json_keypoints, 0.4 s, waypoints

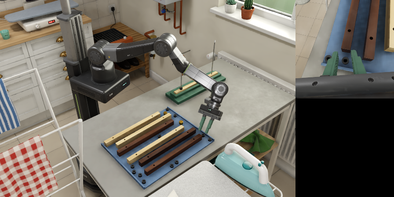R 788 -60 53, -2 -67 -74, -100 2 0, 27. Base. Camera 1261 -1156 1146, -48 64 -60, 82 57 -4
{"arm": {"points": [789.8, 19.7, 142.3, 811.2, -61.0, 53.0, 764.6, -60.0, 53.0]}, "base": [0.0, 0.0, 0.000]}

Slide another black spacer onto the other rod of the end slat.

{"arm": {"points": [790.7, 19.9, 120.7, 812.2, -60.8, 31.4, 765.6, -59.7, 31.4]}, "base": [-0.1, 0.3, 0.000]}
